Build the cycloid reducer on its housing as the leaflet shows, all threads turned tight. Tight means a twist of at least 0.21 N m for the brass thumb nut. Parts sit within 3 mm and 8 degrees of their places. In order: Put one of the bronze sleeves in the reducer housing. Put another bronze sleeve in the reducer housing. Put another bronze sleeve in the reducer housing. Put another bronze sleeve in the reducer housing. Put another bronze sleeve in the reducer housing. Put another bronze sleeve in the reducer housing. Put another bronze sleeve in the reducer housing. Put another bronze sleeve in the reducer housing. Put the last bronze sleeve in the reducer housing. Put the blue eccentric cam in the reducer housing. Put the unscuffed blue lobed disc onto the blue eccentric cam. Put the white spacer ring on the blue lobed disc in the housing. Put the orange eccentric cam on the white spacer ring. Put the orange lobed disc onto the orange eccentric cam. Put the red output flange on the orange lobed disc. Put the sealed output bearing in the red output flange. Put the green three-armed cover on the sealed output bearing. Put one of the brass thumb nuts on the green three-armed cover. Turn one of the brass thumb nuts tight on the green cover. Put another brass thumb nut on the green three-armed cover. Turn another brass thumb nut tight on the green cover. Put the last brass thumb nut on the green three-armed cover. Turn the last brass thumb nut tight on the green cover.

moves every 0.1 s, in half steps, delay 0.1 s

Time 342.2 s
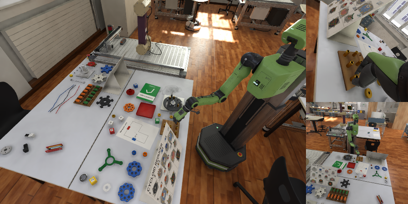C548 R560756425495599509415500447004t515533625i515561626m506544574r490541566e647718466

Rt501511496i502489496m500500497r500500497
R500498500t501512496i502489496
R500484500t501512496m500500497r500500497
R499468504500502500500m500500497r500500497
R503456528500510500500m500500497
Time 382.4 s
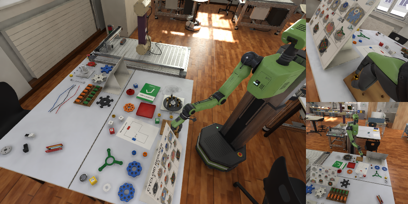C548 R554756401506598480404500471012t515528624i515566625m507544574r490540566e639711454

Rt500505500i500496500
Rt500504500i500496500
Rt500504500i501496500
Rt500499500i500497500
Rt500504499i500496499
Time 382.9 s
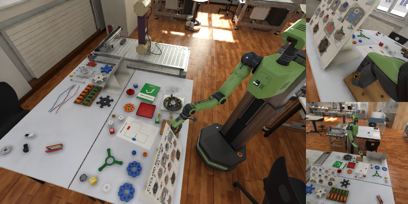C548 R554756401506598480404500471005t515533625i516561626m507544574r490540566e639711454

Rt501508497i501493497m500500498r500501498
Rt501513496i502490496m500500497r500500497
Rm500500497
R500490500m500500497r500500497
R501476503t501507498i501494498m500500497r500500497
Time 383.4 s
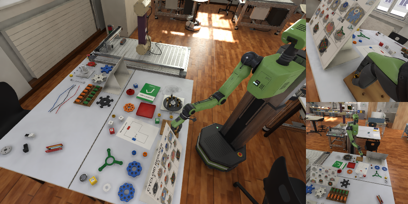C548 R554756401506598480404500471003t515534624i516560625m507544571r490540563e639711454

R500466522500504500500t501504499i500496499m500500497
R503468553500512500500m500500497r500501497
R506472581500520500500i500496499
R507474598500526500500t500505499r500501499
R506474603500530500500t500506498i501494498m500500499
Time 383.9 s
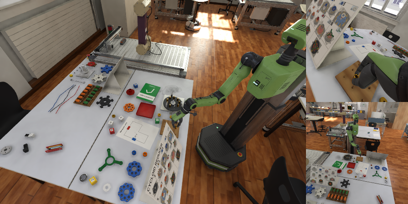C548 R555748413504598479402500480004t516534624i515561625m507544567r490541559e641714459

R505476604500530500500t500507498i501492498m500500498r500501499
R507480605501532498500t501509498r500501498
R507482605501534498500t501510497i501491497m500501497
R507484605501534498500t501511497i501490497r500501498
R505484604500534500500i502489497
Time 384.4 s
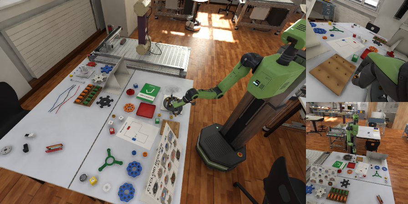C548 R556743440498598478400500509003t515534624i516560625m507545564r490543557e645718478

R506486603500536500500t501508497i501491497
R506490600500536500500t501510497i502490497
R506498588501532498500t501506498i501494498
R505506573501526498500t501505499i501495499
R502508547500518500500t501504499i500496499m500500501r500499502
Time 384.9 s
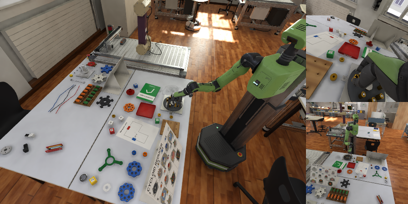C548 R558741464492598480408500538004t515534624i516560625m507545563r490543556e647717497

R501506524m500499502
Rm500499503r500499503
hold
hold
R497502501
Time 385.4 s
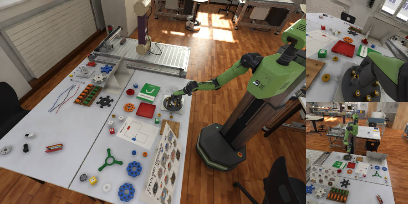C548 R558742469491598481410500543004t516534624i515561625m507544566r490542559e647716502

R497508501501498498500
R497520501
R498528499500496500500
R500534500500494500500
R500536500
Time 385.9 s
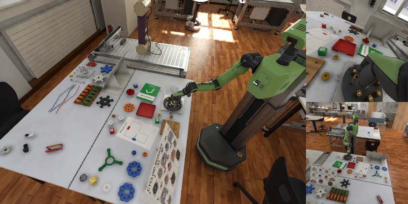C548 R557746469492598481409500542004t516534624i515561625m507544566r490542559e648716502

R500536500500496500500
R500532500499496502500
R500520500
hold
hold
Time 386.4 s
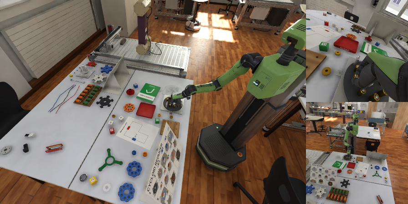C548 R557753469492598480408500539004t516533624i516560625m507544566r490542559e650717501

Rt499504499i500497499
Rt500501500i500499500
Rt500499500i500501500
Rt501498500i500502500
Rt500498500i500502500
hold
R500498500
R500484500503500499500m500500502r500499503
R499464502507498497500m500498504r500499505
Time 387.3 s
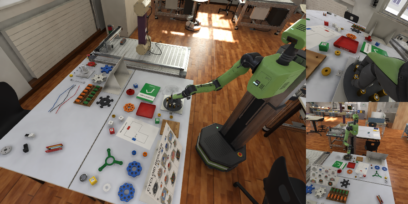C548 R557753469492598480408500539008t516530625i516562625m507544566r490542559e650717501

R496444507516492494500t499500500r500499505
R494434513523486491500m499499504r500499504
R493436514525482491500
R494446516523484491500i500501500
R495468511513490494500m500501502r500500501
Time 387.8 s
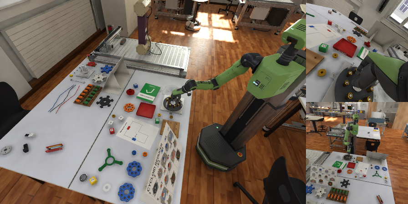C548 R556739472499600496404500529007t515530625i516563625m506542572r490540565e643715501

R498488503506496499500
Rm500501502
hold
R500500500
hold
hold
R501500498
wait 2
B503500497
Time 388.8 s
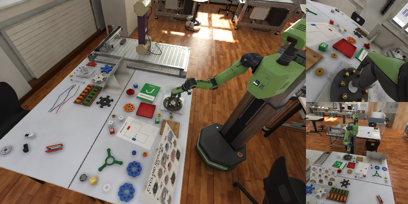C548 R556736473500600500404500526008t515530625i516564626m506543574r490540566e641713501

B513500490
B528499479
R496504499 B542499466
B553498457
B560497452
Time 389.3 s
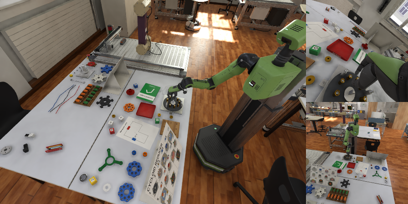C548 R546736478500600500405500532008t515530625i516564626m506543574r490540566e634713500

B563497449
B562497452
B558497456
B549497462
B537498472
